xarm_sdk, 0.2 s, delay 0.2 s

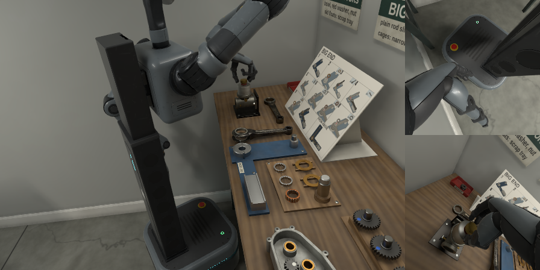R 390 -10 1022, 0 0 -100, 92 -38 0, 37, tips 16 20 123, 26 73 124, 6 74 124, -13 40 67. L -62 238 469, -75 -5 -66, -62 42 67, 96, tips 17 13 122, 29 -106 123, 6 -107 125, -18 -107 121. Base. Camera -265 -980 1501, 34 77 -54, 88 -46 -12
right.set_servo_cartesian([389.8, -9.5, 1021.9, -179.9, 0.2, 67.4])
right.set_gripper_position(329)
right.move_thumb(16.4, 19.8, 123.3)
right.move_index(25.9, 72.9, 124.1)
right.move_middle(5.6, 73.9, 124.1)
right.move_ring(-13.1, 40.3, 66.7)
left.set_servo_cartesian([-62.0, 238.1, 468.8, 134.6, -20.2, -104.7])
left.set_gripper_position(850)
left.move_thumb(16.9, 12.6, 122.0)
left.move_index(29.1, -106.0, 123.5)
left.move_middle(5.6, -106.9, 124.6)
left.move_ring(-18.0, -107.0, 121.0)
base.move(0.0, 0.0, 0.0)

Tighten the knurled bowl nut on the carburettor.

right.set_servo_cartesian([388.6, -10.9, 1021.9, -179.7, -0.2, 116.6])
right.set_gripper_position(327)
right.move_thumb(16.5, 19.9, 123.3)
right.move_index(25.4, 72.3, 124.1)
right.move_middle(5.6, 73.9, 124.0)
right.move_ring(-13.2, 40.3, 66.8)
left.set_servo_cartesian([-61.8, 237.7, 469.0, 134.5, -20.1, -104.7])
